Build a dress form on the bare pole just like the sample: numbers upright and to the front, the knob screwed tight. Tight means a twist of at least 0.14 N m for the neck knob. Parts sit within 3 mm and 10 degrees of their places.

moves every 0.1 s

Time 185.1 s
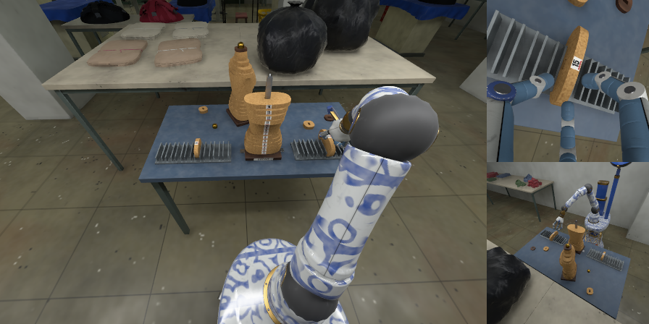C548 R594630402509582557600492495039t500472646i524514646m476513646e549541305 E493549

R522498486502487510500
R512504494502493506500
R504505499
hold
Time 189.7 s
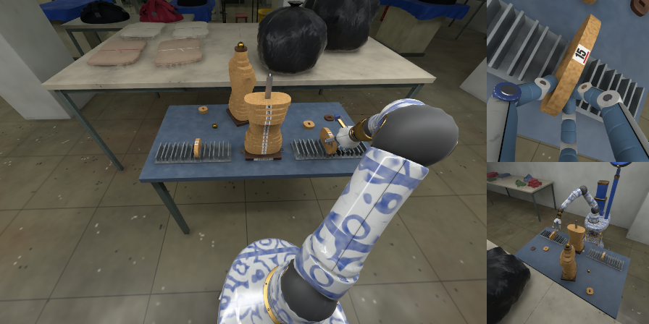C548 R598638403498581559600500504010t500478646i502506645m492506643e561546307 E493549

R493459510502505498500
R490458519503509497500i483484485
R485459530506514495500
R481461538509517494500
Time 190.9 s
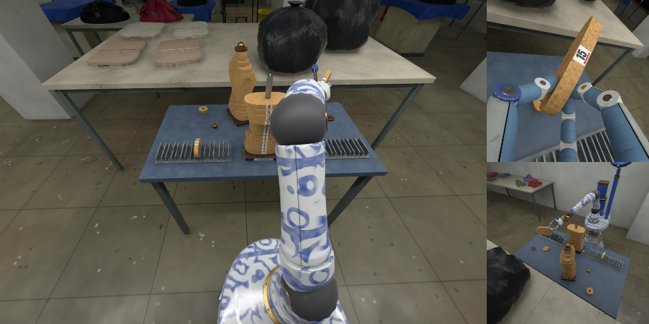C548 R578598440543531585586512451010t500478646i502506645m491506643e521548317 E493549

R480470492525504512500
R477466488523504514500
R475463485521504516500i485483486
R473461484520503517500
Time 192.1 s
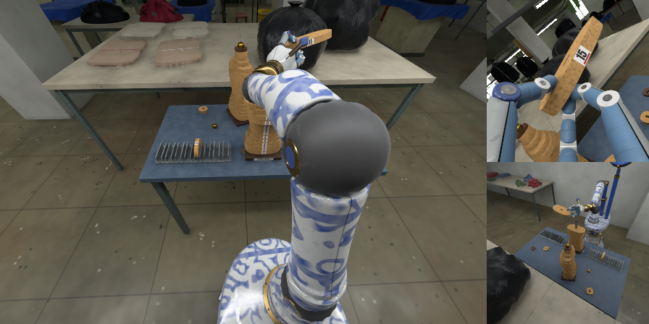C548 R536552416554491584530595491010t500478646i502506645m492506643e520534287 E493549

R444510481509505516500
R447520482507505515500
R456526486505504512500
R469527490503503508500e477508508
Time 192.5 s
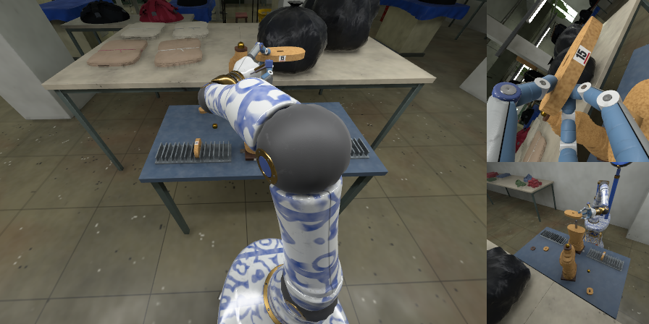C548 R514559408561494579508600501010t500478646i502506645m492506643e512536289 E493549

R483522496501502504500
R493514499
R500507500
hold
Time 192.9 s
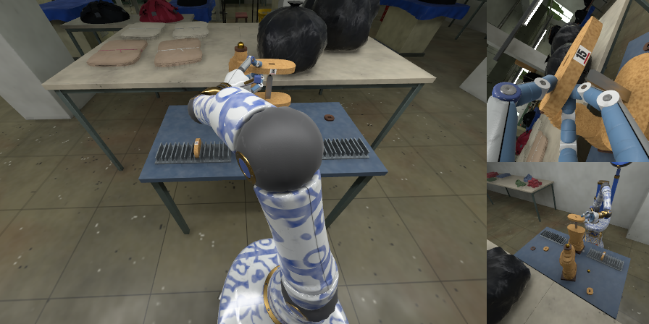C548 R510566406562496578504600502010t500478646i502506645m492506643e507538291 E493549

Rt500521489i487482486
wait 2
R500501500
R499502499499500499500
R499504499499500498500
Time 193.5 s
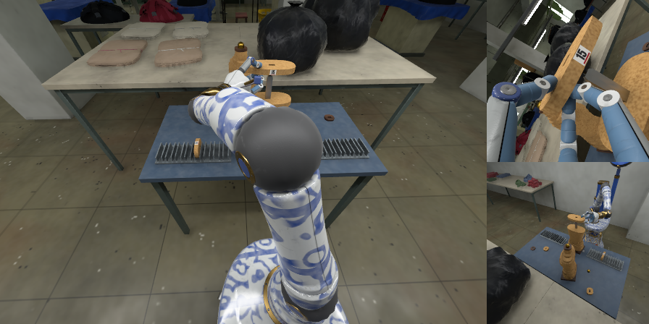C548 R510566406562496578505600501010t500478646i502506645m492506643e507538291 E493549

R500506499499500498500i487481487
R500510500
R500512500t500516493i488489491m512492492
R500513500t500506498i497495497m504497498
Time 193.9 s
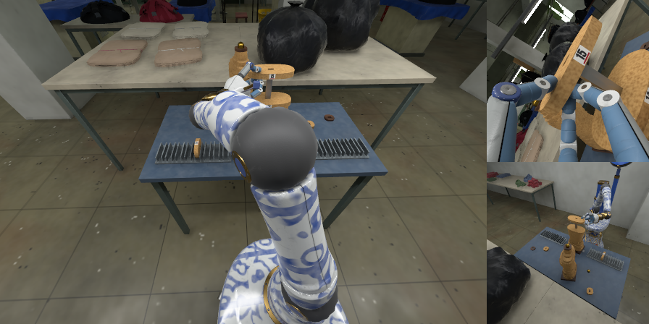C548 R510570406562495578507600501010t500478646i502506645m492506643e506538292 E493549

R500514500t500499500i501500500m499500500
R500520500t500499500i501500500m499500500
R500525500t500499500i501501500m498501500
R500520500t500499499i502501499
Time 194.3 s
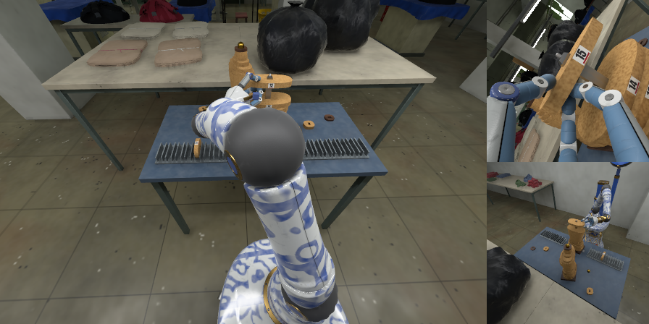C548 R510579406562495578507600501015t500475647i504507646m490507644e503540294 E493549

R500513500t500495499i507503499m494503500
R500506500t500491499i518506500m490505501
R500502500t500494500i519507501m490505502
Rt500499501i513504502m492504503
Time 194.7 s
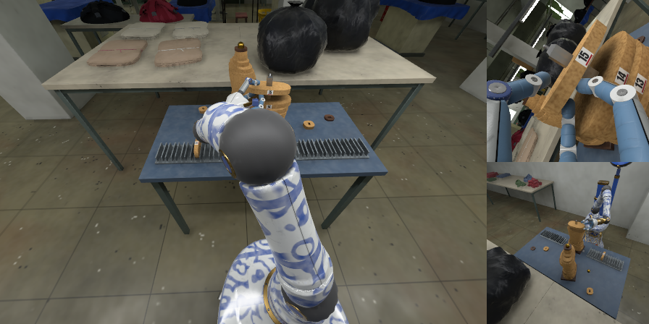C548 R510582406562495578507600501035t500468646i518512645m481511644e502541295 E493549

Rt500503501m495502502
Rt500504500
R500500499t500503500
R499500495t500502500
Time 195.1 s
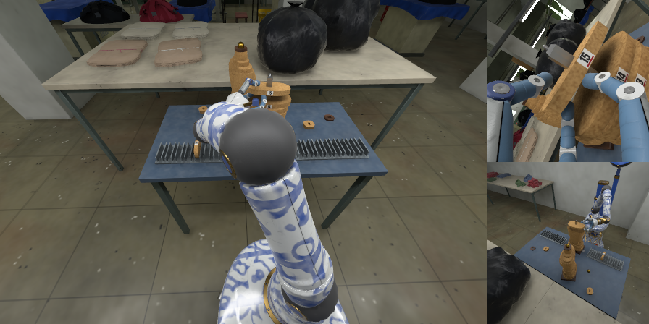C548 R510582406562495578507600501039t500471647i523514647m477513646e502541295 E493549

R496499490
R493499482
R490500476500499499500
R485504475498494497500
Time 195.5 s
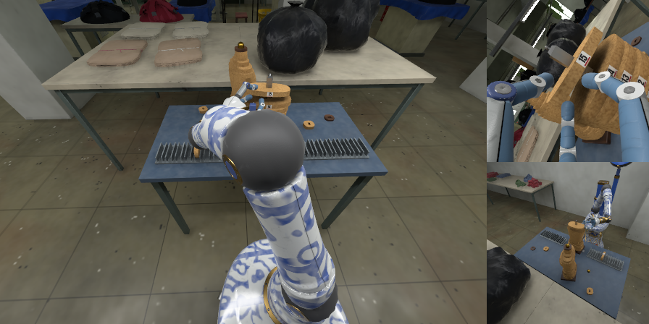C548 R507582398561495579507600501039t500472647i524514647m477513646e504539291 E493549

R478509479496489495500
R473516489494483492500
R472523500493478489500
R473529508491476488500
